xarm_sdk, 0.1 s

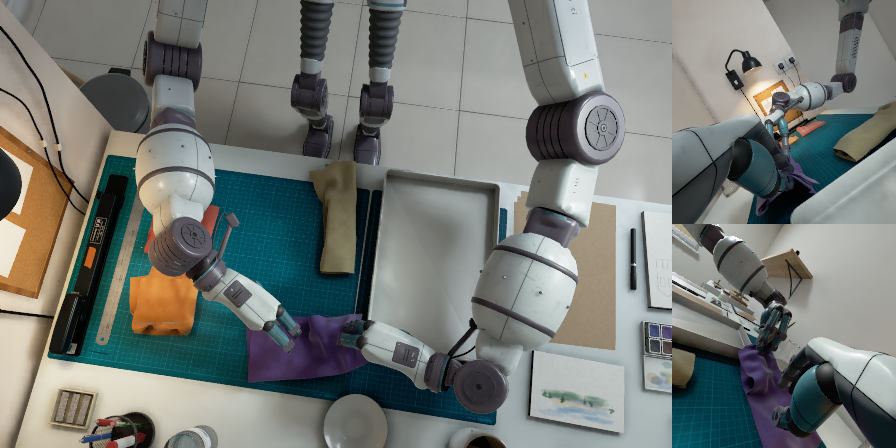R 797 -30 57, 27 38 -89, 50 73 47, 30, tips 22 34 152, 30 84 154, 6 85 154. L 791 110 79, -13 -53 -84, 12 83 -54, 0, tips 21 -46 154, 30 -64 155, 5 -61 154. Base. Camera 871 78 1038, -29 -3 -96, -14 99 1
right.set_servo_cartesian([796.8, -30.2, 57.3, 152.3, 0.2, 145.4])
right.set_gripper_position(215)
right.move_thumb(21.7, 34.0, 152.5)
right.move_index(30.1, 84.0, 154.1)
right.move_middle(5.7, 85.1, 154.0)
left.set_servo_cartesian([791.4, 109.7, 79.1, -147.3, -2.7, 170.3])
left.set_gripper_position(0)
left.move_thumb(21.0, -46.5, 154.4)
left.move_index(30.5, -64.3, 155.5)
left.move_middle(5.3, -60.7, 154.3)
base.move(0.0, 0.0, 0.0)

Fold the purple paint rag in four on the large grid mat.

right.set_servo_cartesian([805.8, -21.9, 44.3, 152.2, 0.4, 145.3])
right.set_gripper_position(221)
right.move_thumb(21.7, 33.0, 153.5)
right.move_index(30.1, 83.0, 155.1)
right.move_middle(5.7, 83.1, 155.0)
left.set_servo_cartesian([791.7, 110.0, 78.4, -147.3, -2.8, 170.3])
left.move_thumb(23.4, -68.8, 146.6)
left.move_index(28.5, -49.5, 149.6)
left.move_middle(5.9, -57.3, 152.4)
base.move(0.1, 0.0, 0.0)
